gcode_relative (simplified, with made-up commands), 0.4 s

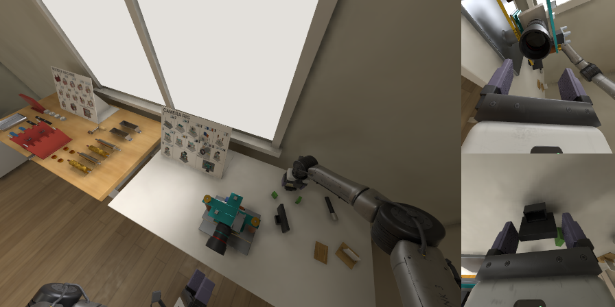R 626 -244 57, 0 0 -100, -4 -100 0, 78. L 191 94 140, 94 -34 -4, -14 -48 87, 82. Base. Camera 233 12 779, 59 9 -80, 16 -99 0

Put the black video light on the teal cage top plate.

T1 G91 G1 X0.1 Y-0.2 Z-0.5 A0.0 B0.0 C0.0 S38.0
